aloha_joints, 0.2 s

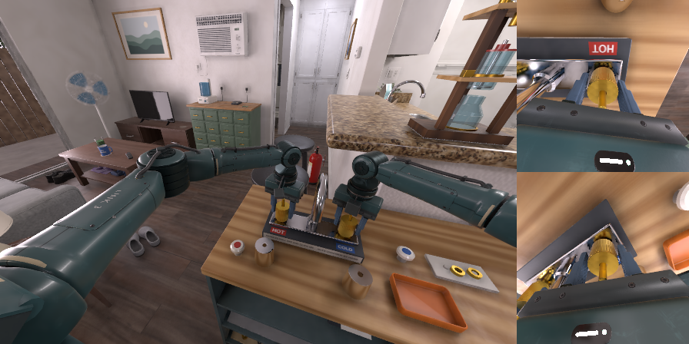R joints 87 19 -92 66 90 -86 68, 567 -105 76, 0 1 -100, -36 -93 -1, 52. L joints 88 17 -94 65 91 -85 -145, 566 94 76, -1 -1 -100, 22 97 -1, 50. Torso joints 324. Base. Camera 115 28 496, 81 27 -51, 32 -95 0
[1.542, 0.305, -1.643, 1.137, 1.588, -1.487, -2.535, 0.45, 1.527, 0.338, -1.614, 1.157, 1.565, -1.494, 1.190, 0.47, 0.324, 0.000, 0.000, 0.000]

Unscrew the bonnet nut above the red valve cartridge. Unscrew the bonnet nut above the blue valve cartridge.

[1.542, 0.305, -1.640, 1.137, 1.587, -1.490, -2.641, 0.13, 1.529, 0.340, -1.613, 1.162, 1.563, -1.495, 1.293, 0.15, 0.324, 0.000, 0.000, 0.000]
